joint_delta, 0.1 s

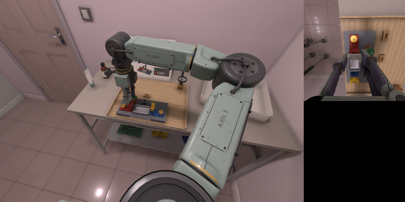R joints 25 105 -84 109 -74 90 -8, 624 241 121, 1 0 -100, 100 5 1, 35. Torso joints 546. Camera 232 21 567, 65 18 -74, 26 -96 0

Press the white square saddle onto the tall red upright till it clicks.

R500496496503497497496491
